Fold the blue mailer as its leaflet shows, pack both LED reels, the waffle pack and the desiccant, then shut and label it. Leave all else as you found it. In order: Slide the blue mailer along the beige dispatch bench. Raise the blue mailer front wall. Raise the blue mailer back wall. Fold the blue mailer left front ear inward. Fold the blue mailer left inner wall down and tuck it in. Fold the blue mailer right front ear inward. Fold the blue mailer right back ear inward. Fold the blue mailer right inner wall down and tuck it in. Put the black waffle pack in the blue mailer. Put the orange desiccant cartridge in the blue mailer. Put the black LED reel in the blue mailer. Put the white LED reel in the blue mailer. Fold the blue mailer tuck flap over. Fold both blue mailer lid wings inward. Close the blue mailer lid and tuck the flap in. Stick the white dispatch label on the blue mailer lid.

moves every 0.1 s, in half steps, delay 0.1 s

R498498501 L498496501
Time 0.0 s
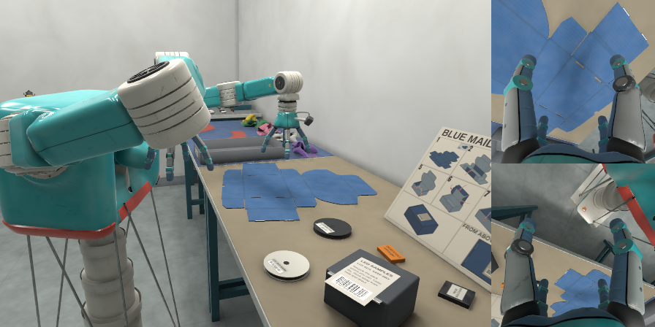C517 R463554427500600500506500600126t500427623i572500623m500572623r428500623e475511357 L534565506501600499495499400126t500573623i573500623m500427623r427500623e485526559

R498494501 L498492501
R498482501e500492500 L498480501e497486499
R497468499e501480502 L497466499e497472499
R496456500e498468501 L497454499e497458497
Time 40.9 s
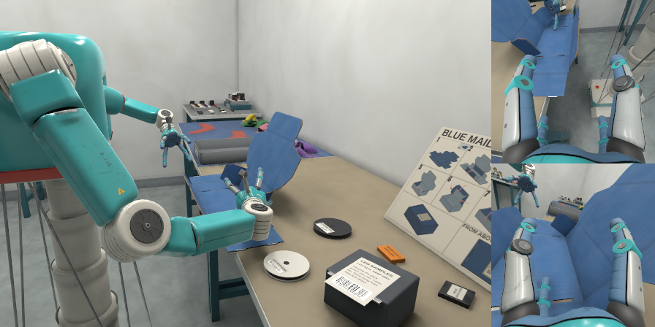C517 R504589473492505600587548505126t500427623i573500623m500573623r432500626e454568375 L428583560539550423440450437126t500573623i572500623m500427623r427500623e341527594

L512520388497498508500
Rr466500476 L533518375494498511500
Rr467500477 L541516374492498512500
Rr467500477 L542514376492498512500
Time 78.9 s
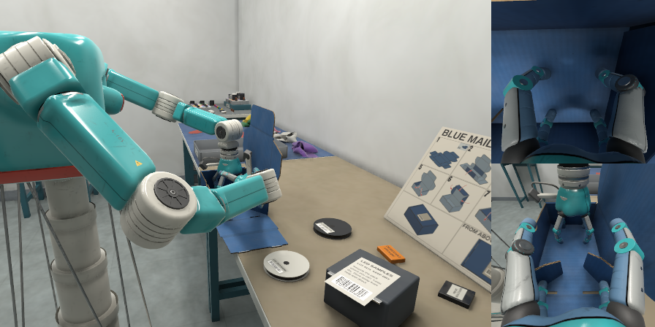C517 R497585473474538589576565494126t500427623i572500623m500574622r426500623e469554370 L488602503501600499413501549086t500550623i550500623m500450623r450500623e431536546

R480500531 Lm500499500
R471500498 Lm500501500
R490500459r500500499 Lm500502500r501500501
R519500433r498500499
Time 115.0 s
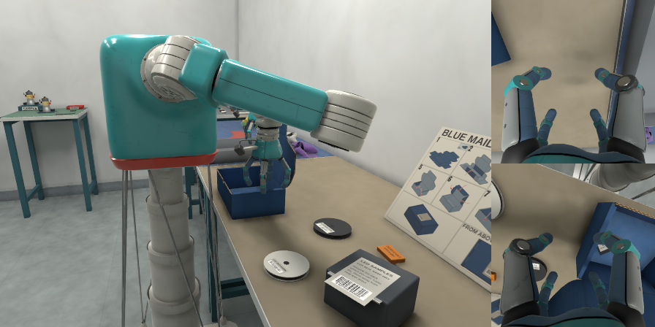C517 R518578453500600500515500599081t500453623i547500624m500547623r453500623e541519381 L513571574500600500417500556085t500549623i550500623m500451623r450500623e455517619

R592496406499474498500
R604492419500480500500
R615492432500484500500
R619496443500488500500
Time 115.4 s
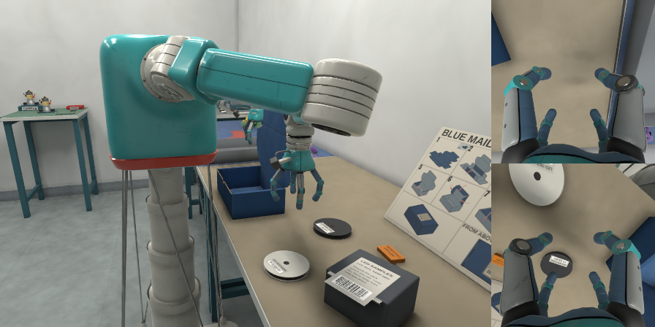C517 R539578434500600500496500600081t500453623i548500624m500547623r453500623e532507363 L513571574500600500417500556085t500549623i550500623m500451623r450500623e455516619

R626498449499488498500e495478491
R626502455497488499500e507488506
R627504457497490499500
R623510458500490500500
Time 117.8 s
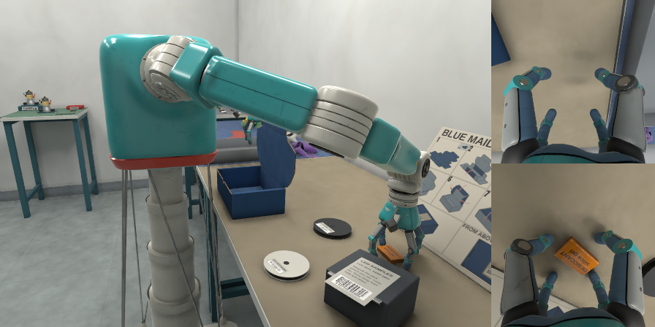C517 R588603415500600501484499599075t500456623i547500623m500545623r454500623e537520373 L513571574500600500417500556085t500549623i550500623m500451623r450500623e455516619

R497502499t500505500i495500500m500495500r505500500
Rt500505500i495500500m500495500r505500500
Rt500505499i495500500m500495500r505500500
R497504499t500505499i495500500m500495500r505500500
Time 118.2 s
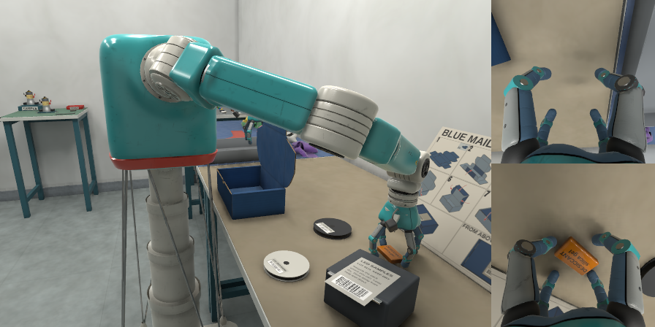C517 R588603415500600500484500599067t500461623i543500623m500541623r459500623e537520373 L513571574500600500417500556085t500549623i550500623m500451623r450500623e455516619

Rt500505500i495500500m500495500r505500500
Rt500504500
R499502498t500504500i495500500m500495500r504500500
Rt500502500i495500500m500499500r504500500
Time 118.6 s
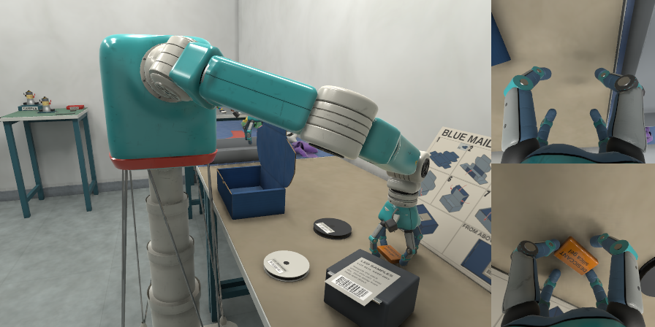C517 R588603415500600501484499599058t500466623i540500623m500538623r462500623e537520373 L513571574500600500417500556085t500549623i550500623m500451623r450500623e455516619

Rt500499500i495500500m500501500r504500500
Ri495500500r504500500
R497504499r504500500
Ri495500500r504500500
Rr504500500
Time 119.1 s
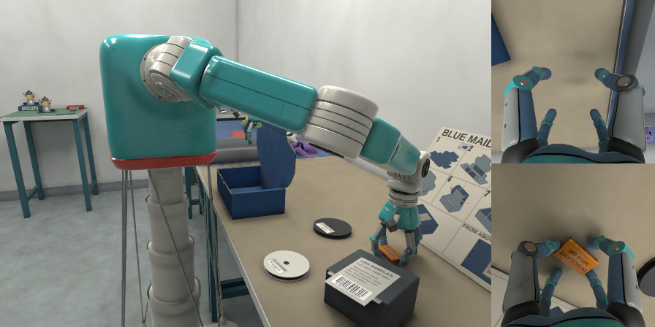C517 R588603415500600501484500599059t500465623i536500623m500538623r466500623e537520373 L513571574500600500417500556085t500549623i550500623m500451623r450500623e455516619

R497502499r504500500
Ri496500500r504500500
Ri496500500
R497504499i496500500r504500500
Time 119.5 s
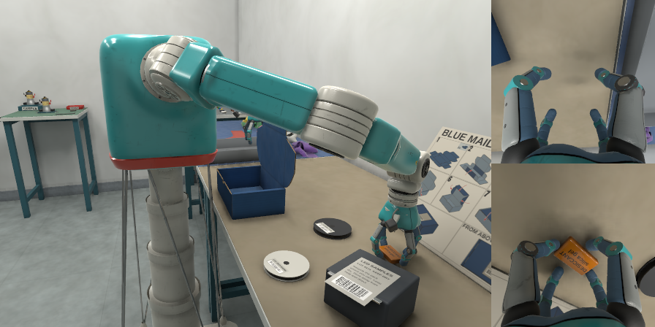C517 R588603415500600500484500599059t500465623i532500623m500538623r470500623e537520373 L513571574500600500417500556085t500549623i550500623m500451623r450500623e455516619

Ri496500500
Ri496500500r504500500
Ri496500500
Ri496500500r503500500
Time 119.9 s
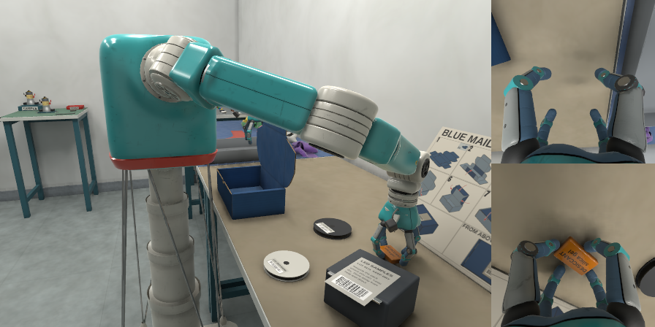C517 R588603415500600500484500599059t500465623i529500623m500538623r474500622e537521373 L513571574500600500417500556085t500549623i550500623m500451623r450500623e455516619

R497502499i496500500r503500500
Ri496500500r503500500
Ri496500500r503500500
R497504499i496500500r503500500
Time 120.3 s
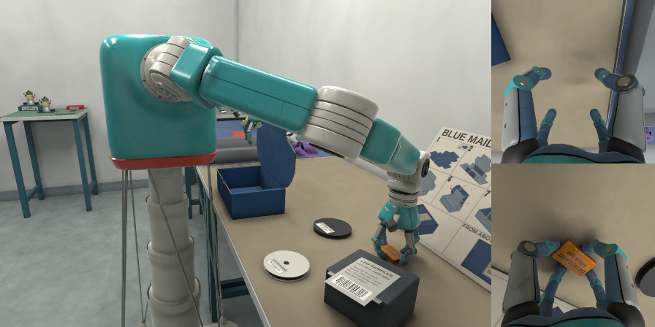C517 R588603415500600500484500599059t500465623i526500623m500538623r477500622e537520373 L513571574500600500417500556085t500549623i550500623m500451623r450500623e455516619

Ri496500500r503500500
Ri501500500r501500500
Rt500504499i495500498m500494499r505500498
R499502498t500509498i488500496m500487498r511500496
Rt500512497i483500494m500482496r515500493
R497502499
Ri485500494
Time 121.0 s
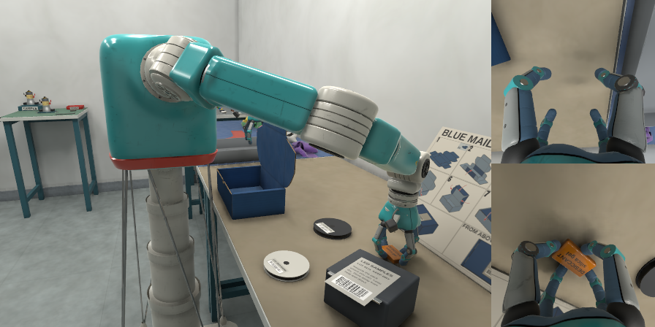C517 R588603415500600500484500599055t500467622i524500622m500536622r479500622e537521373 L513571574500600500417500556085t500549623i550500623m500451623r450500623e455516619

Rr514500494
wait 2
R499468498
R492438501
R467420515499506498500
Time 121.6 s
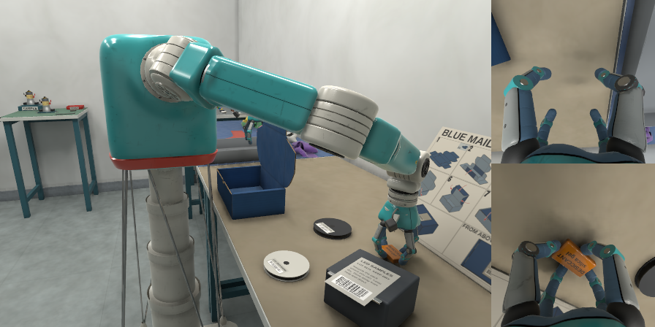C517 R588599415500600500484500599055t500467623i524500622m500536622r479500622e536517371 L513571574500600500417500556085t500549623i550500623m500451623r450500623e455516619

R434424528500512500500
R408444538500514500500
R390470543500516500500
R383484548501518502500
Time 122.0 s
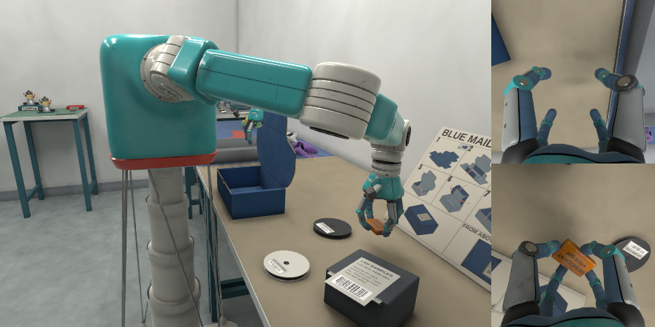C517 R576587420501600500491500600055t500467623i524500622m500536622r479500622e534511365 L513571574500600500417500556085t500549623i550500623m500451623r450500623e455516619

R383486548501518502500
R383484548500518500500e501504504
R383484548500518500500e507510512
R386486553501518502500e516518526
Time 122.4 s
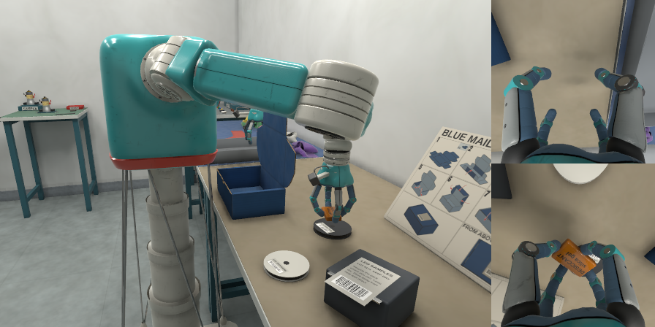C517 R548583432501600500506500600055t500467623i524500622m500536622r479500622e533512364 L513571574500600500417500556085t500549623i550500623m500451623r450500623e455516619

R388486559501520502500e523534543
R404482572500524500500e533546569
R415480589500526500500e542550597
R430480602501528502500
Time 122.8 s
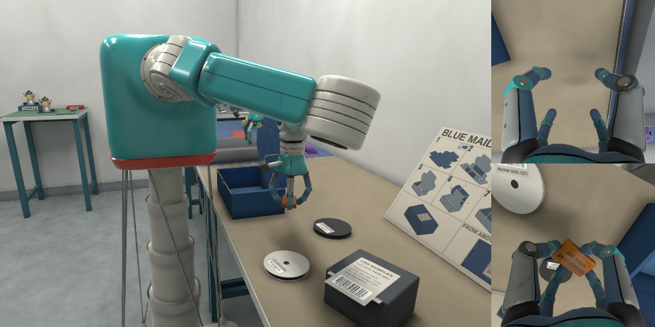C517 R525581446501600500521500598055t500467623i524500622m500536622r479500622e540520379 L513571574500600500417500556085t500549623i550500623m500451623r450500623e455516619

R445480612501528502500
R454480613501528502500
R456480612501528502500
R463482592500524500500
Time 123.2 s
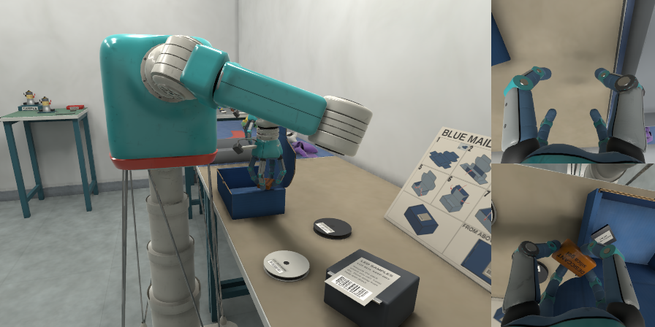C517 R514577469500600500540500591055t500467623i524500622m500536622r479500622e544528408 L513571574500600500417500556085t500549623i550500623m500451623r450500623e455516619

R472486567500516500500
R485492534500508500500
hold
hold
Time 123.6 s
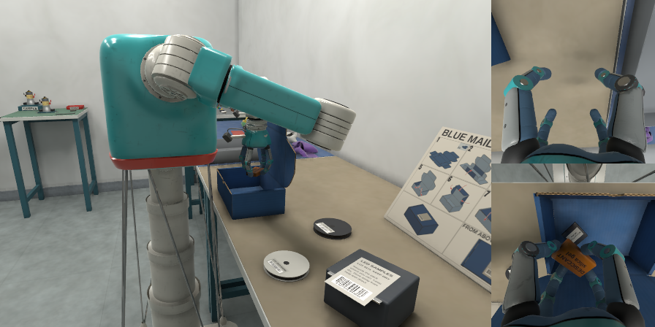C517 R509575482500600499550501587055t500467623i524500622m500536622r479500622e544529419 L513571574500600500417500556085t500549623i550500623m500451623r450500623e455516619

R499498498502500499500
hold
hold
R497518499
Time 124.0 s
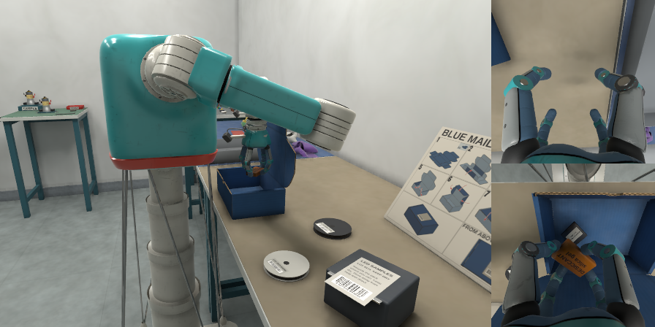C517 R509575481500600500550500587055t500467623i524500622m500536622r479500622e544529419 L513571574500600500417500556085t500549623i550500623m500451623r450500623e455516619

R498540501
R498560501
R498572501
R497578499
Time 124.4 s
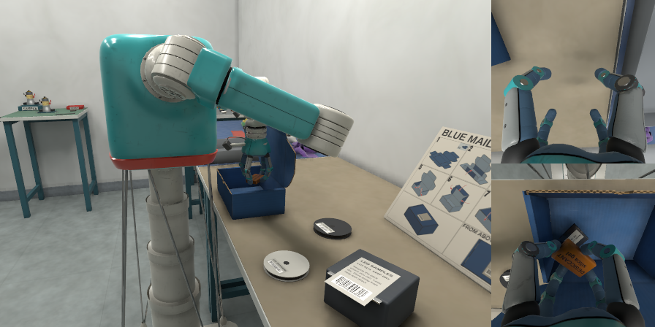C517 R509583481500600500550500587055t500467623i524500622m500536622r479500622e542533418 L513571574500600500417500556085t500549623i550500623m500451623r450500623e455516619

R497574499
R497552499
R499528498t500508498i489499495m499488497r510499496
R500510500t500503500i496500499m500496500r504500499
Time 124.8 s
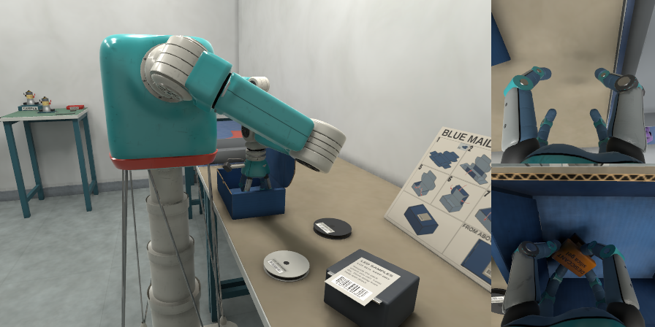C517 R509599481500600500550500587055t500467623i524500622m500536622r479500622e538541416 L513571574500600500417500556085t500549623i550500623m500451623r450500623e455516619

R500500500t500499500i501500500m500501500r499500500
Rt500498500i502500500m500502500r498500500
Rt500497500i503500500m500503500r497500500
Rt500496500i504500500m500504500r496500500
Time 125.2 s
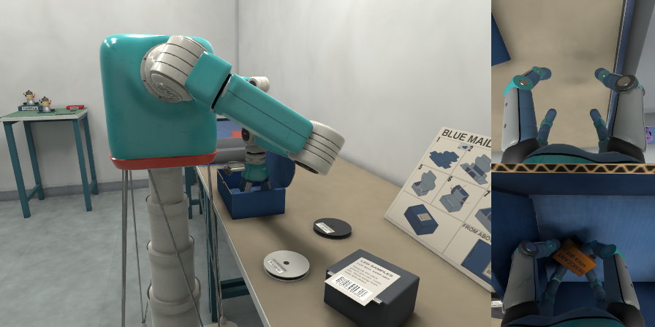C517 R509600481500600500550500587059t500465623i526500623m500538623r477500622e538541416 L513571574500600500417500556085t500549623i550500623m500451623r450500623e455516619

Rt500493500i513500500m500506500r485500500
Rt500496500m500504500r485500500
Rt500499500i510500500m500500501
Rm500497500r493500500
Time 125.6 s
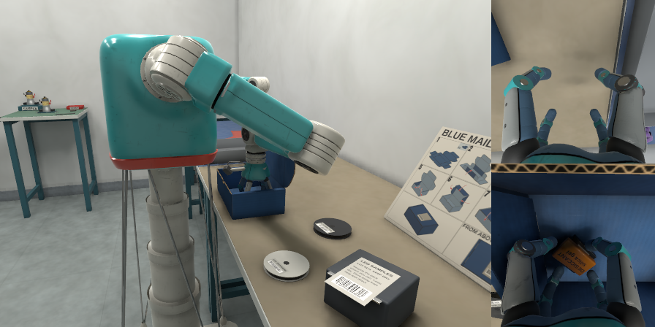C517 R509600481500600500550500587069t500460623i536500623m500542623r465500623e538541416 L513571574500600500417500556085t500549623i550500623m500451623r450500623e455516619

Rm500497500
hold
hold
R497466499
R499430498
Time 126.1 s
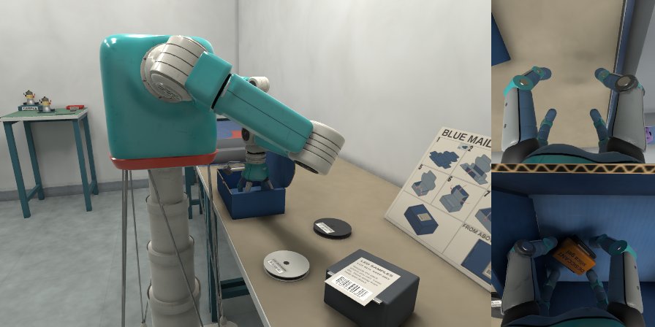C517 R509599481500600500550500587066t500461623i539500623m500540623r461500623e539540416 L513571574500600500417500556085t500549623i550500623m500451623r450500623e455516619

R503400492
R507392478t500495500i505500500m500504500r495500500
R518420441t500487500i513500500m500513500r487500500
R529462405t500479500i521500500m500521500r479500500
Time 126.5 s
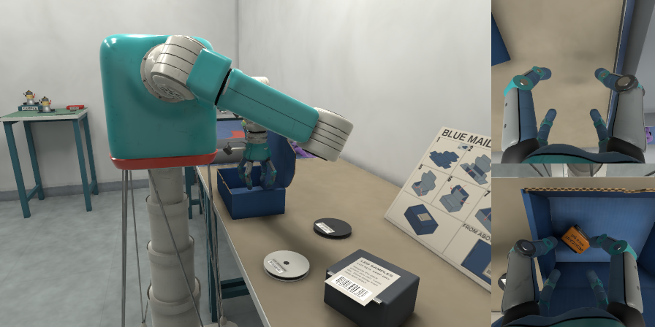C517 R510579478500600501550499587069t500459623i541500623m500541623r459500623e544530411 L513571574500600500417500556085t500549623i550500623m500451623r450500623e455516619

R535498386t500478500i523500500m500523500r477500500
R536518383
R537526380e462468358
R538526382r497500500e453456362
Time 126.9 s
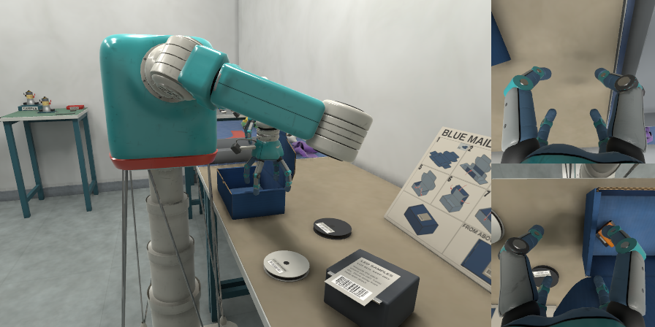C517 R518579454500600500550500587115t500435623i564500623m500564623r436500623e539525381 L513571574500600500417500556085t500549623i550500623m500451623r450500623e455516619

R542520383
R551510388
R565480408
R581456438
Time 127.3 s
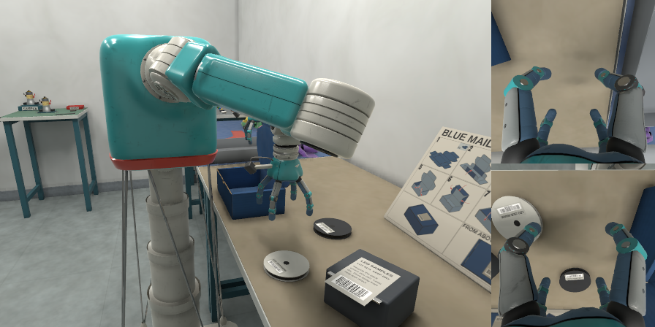C517 R528583430500600500550500587118t500434623i566500623m500566623r434500623e527511357 L513571574500600500417500556085t500549623i550500623m500451623r450500623e455517619

R593458496
R598476548
R591500580498500501500
R580520589
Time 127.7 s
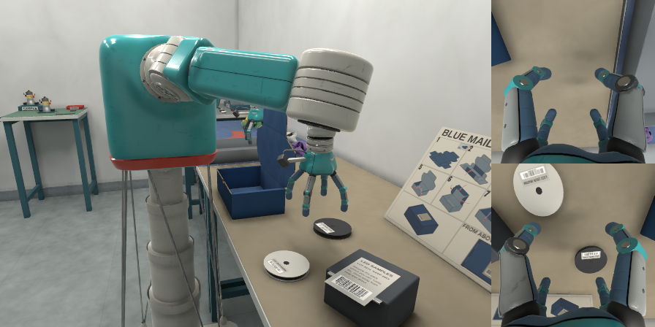C517 R548576432500600501550500587118t500434623i566500623m500566623r434500623e534510365 L513571574500600500417500556085t500549623i550500623m500451623r450500623e455517619

R562552577
R546576557
R524578529
R505562509
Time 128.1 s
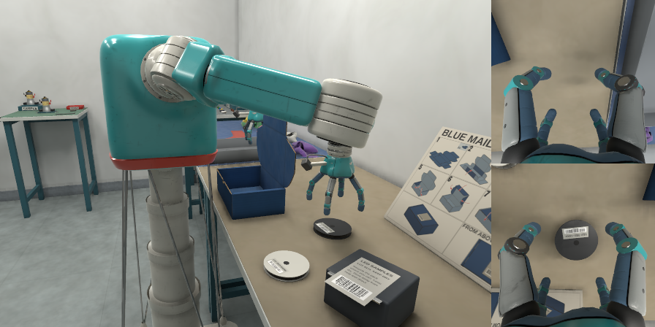C517 R561589447499600500550501587118t500434623i566500623m500566623r434500623e540521380 L513571574500600500417500556085t500549623i550500623m500451623r450500623e455517619

R497536499
hold
hold
hold
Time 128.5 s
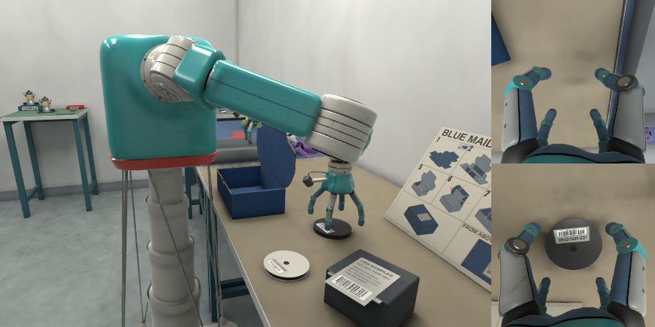C517 R561595447500600500550500587118t500434623i566500623m500566623r434500623e539524381 L513571574500600500417500556085t500549623i550500623m500451623r450500623e455517619

R497506499
R492522497499500498500
R492530495
R494526496
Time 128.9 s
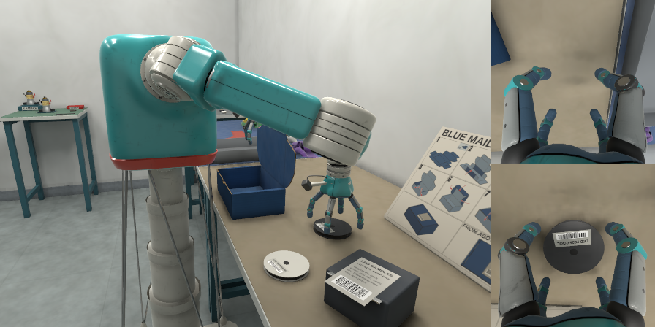C517 R560600446500600499550500587118t500434623i566500623m500566623r434500623e539526381 L513571574500600500417500556085t500549623i550500623m500451623r450500623e455517619

R497520499
R498518501
R498514501
R499508498
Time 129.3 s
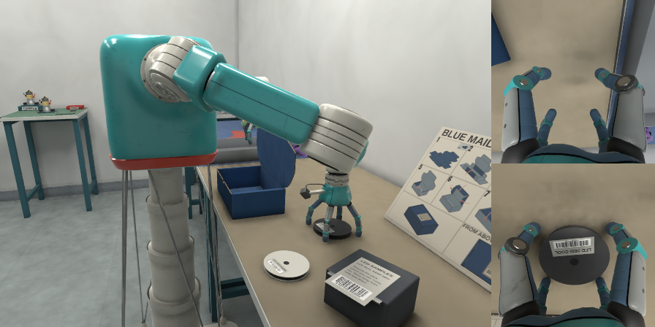C517 R560603446501600500550500587118t500434623i566500623m500566623r434500623e538528381 L513571574500600500417500556085t500549623i550500623m500451623r450500623e455517619

R497506499500500500500t500506500i494500500m500495500r505500500
R497504499
Rm500494500r506500500
R499502498i493500501m500494501r506500501
Ri493500501m500493501r507500501
Rt500500501i493500501
Rt500497500i493500500m500494500r506500500
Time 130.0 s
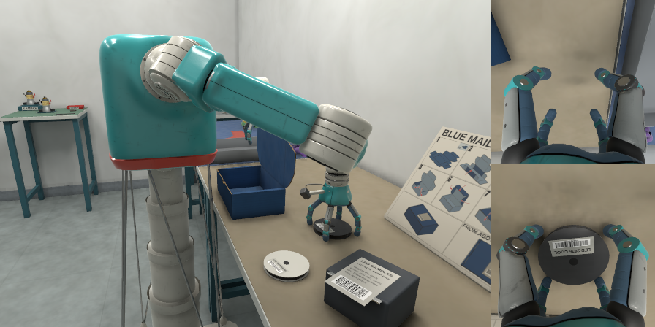C517 R560603447501600500550499587108t500439623i560500623m500560623r440500623e538528381 L513571574500600500417500556085t500549623i550500623m500451623r450500623e455517619

Rm500494500r506500500
R499502496t500498500i493500500m500494500r506500500
Ri493500501m500494500r506500500
Ri493500501m500493501r507500501
Ri493500501r507500501
Ri498500501m500498501r502500501
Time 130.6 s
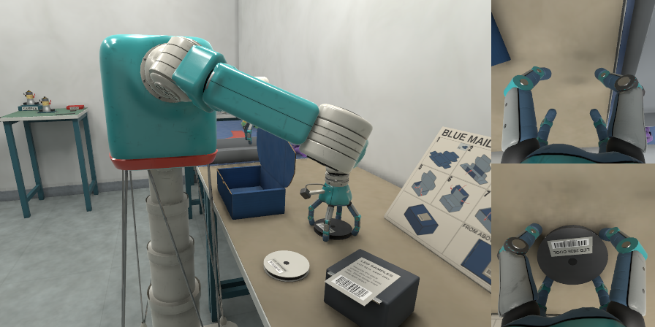C517 R560603447501600500550499587105t500436623i555500623m500554623r445500623e538528381 L513571574500600500417500556085t500549623i550500623m500451623r450500623e455517619

R499504496t500508501i491500501m500492501r509500501
Rt500513501i484500500m500484500r516500500
Rt500516501i478500499m500479499r522500499
R497504497
hold
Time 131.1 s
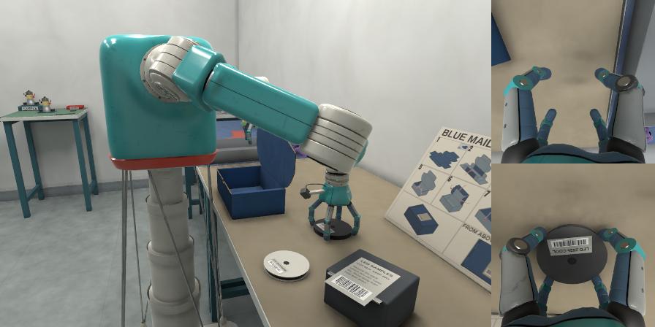C517 R560603446501600500550499587094t500444624i554500623m500552623r446500623e538528381 L513571574500600500417500556085t500549623i550500623m500451623r450500623e455517619

hold
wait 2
R499472498
R498442494
R496410484
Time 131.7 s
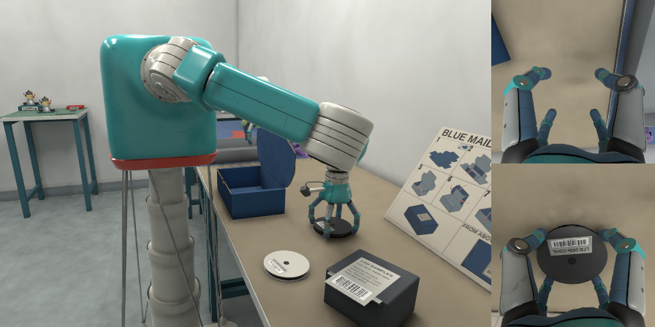C517 R560598446501600500550500587094t500444624i554500623m500552623r446500623e538525380 L513571574500600500417500556085t500549623i550500623m500451623r450500623e455517619

R488398470
R482398449
R476412434501500502500
R478430438
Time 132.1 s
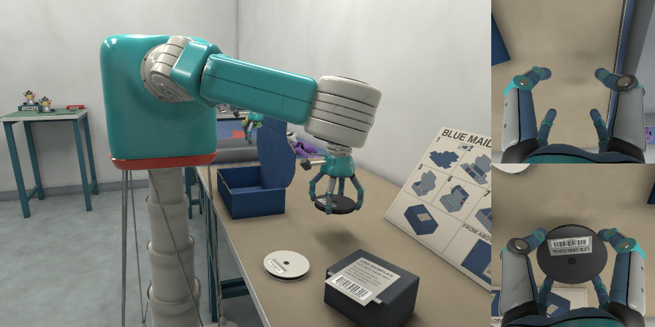C517 R557577436501600500550499587094t500444624i554500623m500552623r446500623e535513368 L513571574500600500417500556085t500549623i550500623m500451623r450500623e455517619

R483452455
R491474476
hold
hold
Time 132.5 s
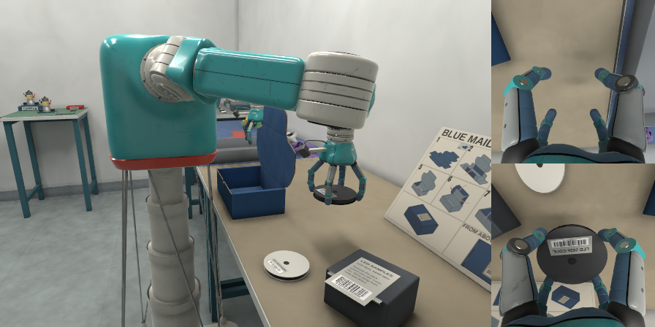C517 R555571430500600500550500587094t500444624i554500623m500552623r446500623e532508362 L513571574500600500417500556085t500549623i550500623m500451623r450500623e455517619

R498498501498500501500
hold
hold
B499500500
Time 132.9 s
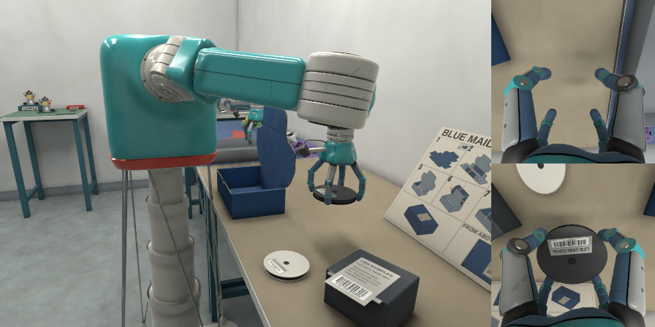C517 R555571430500600500550501587094t500444624i554500623m500552623r446500623e532508362 L513571574500600500417500556085t500549623i550500623m500451623r450500623e455517619

B492500500
B479500500
Ri479501499m500481499r521501499 B466500500
Ri479501499r521501499 B455500500
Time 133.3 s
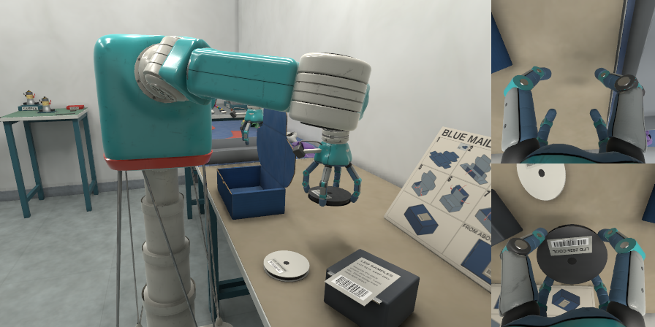C517 R547571428499600500550501587094t500444624i554500623m500552623r446500623e524508360 L505572572500600500417500556085t500549623i550500623m500451623r450500623e447516616

Ri479501499r521501499 B446500500
Ri479501499r520501499 B442500500
Ri479502499r520502499 B441500500
Ri479502499r520502499 B446500501
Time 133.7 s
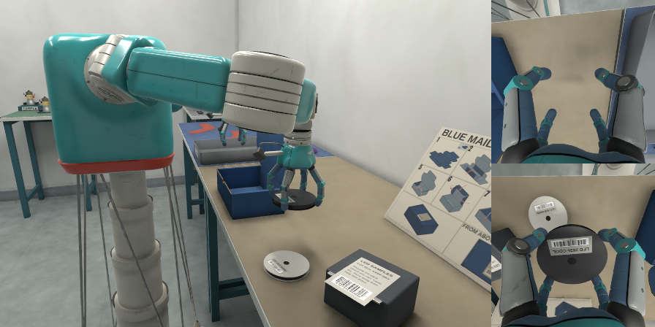C517 R523571421500600500550500587094t500444624i554500623m500552623r446500623e501508353 L481571565500600500417500556085t500549623i550500623m500451623r450500623e424517610

Ri479502499r520502499 B454500501
Ri479502499r520502499 B466500501
Ri479502499r520502499 B481500501
Ri479502499r520502499
